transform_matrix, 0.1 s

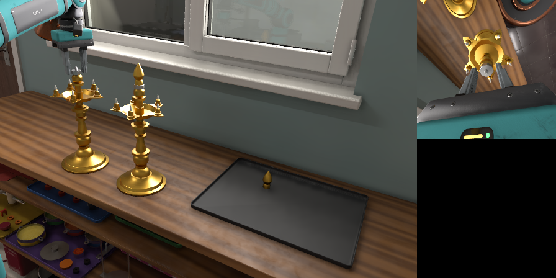R 545 -34 334, 0 -1 -100, -78 62 0, 41. Base. Camera -474 -572 622, 90 9 -42, 13 -99 6
matrix: -0.620 -0.785 -0.001 0.545 -0.785 0.620 -0.005 -0.034 0.005 -0.003 -1.000 0.334; gripper: 0.041
base: 0.000 0.000 0.000

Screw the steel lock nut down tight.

matrix: -0.765 -0.644 0.003 0.544 -0.644 0.765 0.001 -0.034 -0.003 -0.001 -1.000 0.333; gripper: 0.004
